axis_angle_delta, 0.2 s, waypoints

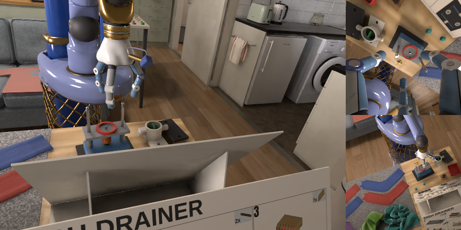R 486 -103 994, 0 0 -100, -23 -97 0, 79, tips 0 -48 147, 41 24 147, -41 24 147. Base. Camera 980 -381 1285, -61 61 -52, 65 75 12

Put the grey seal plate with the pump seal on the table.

position: -0.1 0.1 -1.1; gripper: 8.0; thumb: 0.0 0.0 0.0; index: 0.1 0.0 0.0; middle: -0.1 0.0 0.0
base: 0.0 0.0 0.0
